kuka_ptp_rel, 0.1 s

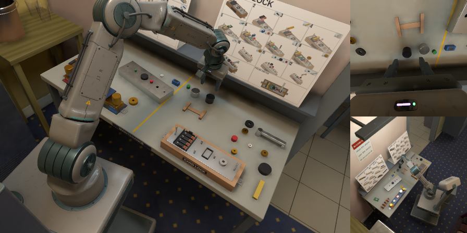R joints -1 39 -42 89 38 52 -40, 604 -265 119, 22 -5 -97, 23 97 0, 57. Torso joints 486. Base. Camera -171 -319 745, 65 15 -75, 34 -93 11

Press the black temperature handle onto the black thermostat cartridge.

PTP_REL {A1 1.04, A2 1.59, A3 1.14, A4 -0.50, A5 0.85, A6 -1.14, A7 -0.60}
